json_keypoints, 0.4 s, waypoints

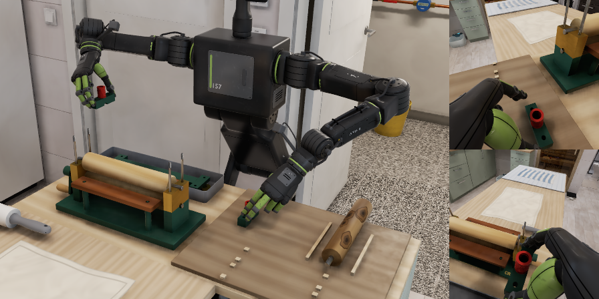R 477 -222 1120, 2 50 -87, 100 -3 1, 74, tips 17 3 124, 23 93 125, 6 92 125, -10 43 56, -22 42 51. L 496 276 923, -3 -50 -86, -100 5 0, 86, tips 15 2 125, 24 -96 127, 6 -102 125, -10 -40 66, -21 -39 60. Base. Camera 1625 722 1648, -82 -39 -42, -45 90 3
{"right": {"points": [475.2, -282.1, 1224.2, 430.4, -220.9, 1120.0, 524.4, -223.6, 1120.5], "thumb": [17.2, 3.4, 124.4], "index": [23.1, 92.5, 125.3], "middle": [6.4, 92.2, 125.2], "ring": [-10.1, 43.2, 55.7], "little": [-21.9, 41.6, 50.7]}, "left": {"points": [499.5, 336.4, 1026.6, 443.2, 278.5, 923.2, 549.1, 273.4, 922.8], "thumb": [15.5, 2.1, 124.6], "index": [23.6, -95.8, 127.2], "middle": [6.3, -102.0, 125.4], "ring": [-9.8, -40.3, 66.1], "little": [-21.1, -39.2, 59.7]}, "base": [0.0, 0.0, 0.000]}

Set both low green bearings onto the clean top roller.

{"right": {"points": [476.0, -283.5, 1224.0, 437.8, -222.1, 1120.3, 517.2, -223.5, 1120.6], "thumb": [18.1, 36.3, 120.4], "index": [22.5, 75.5, 125.6], "middle": [7.1, 76.2, 123.5], "ring": [-10.3, 43.5, 55.5], "little": [-21.4, 41.6, 50.7]}, "left": {"points": [497.8, 318.4, 995.4, 445.4, 260.3, 891.9, 543.8, 255.6, 891.6], "thumb": [15.0, -5.4, 124.5], "index": [23.6, -103.4, 125.3], "middle": [6.2, -93.8, 125.4], "ring": [-9.8, -40.4, 65.7], "little": [-21.7, -39.3, 59.3]}, "base": [0.6, 0.3, 0.000]}
